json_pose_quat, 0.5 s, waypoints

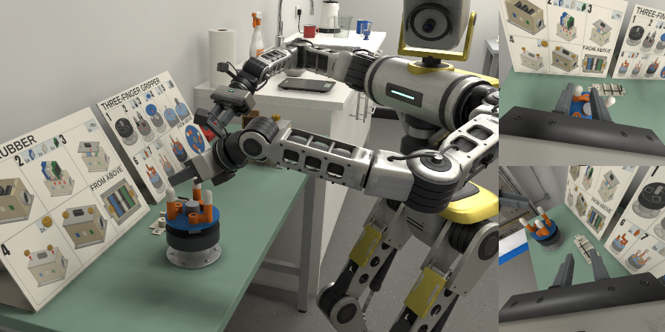R 472 -286 205, 75 33 -57, 40 -92 0, 30. L 642 -26 203, 48 -69 -54, -82 -57 0, 31. Base. Camera 908 828 603, -40 -83 -39, -90 43 1
{"right": {"position": [0.472, -0.286, 0.205], "rotation": [0.095, -0.869, -0.178, -0.452], "gripper": 0.030}, "left": {"position": [0.642, -0.026, 0.203], "rotation": [0.221, 0.779, -0.405, 0.424], "gripper": 0.031}, "base": [0.000, 0.000, 0.000]}

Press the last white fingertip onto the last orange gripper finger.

{"right": {"rotation": [0.094, -0.868, -0.183, -0.453]}, "left": {"position": [0.566, 0.004, 0.248], "rotation": [0.218, 0.782, -0.405, 0.421], "gripper": 0.066}}
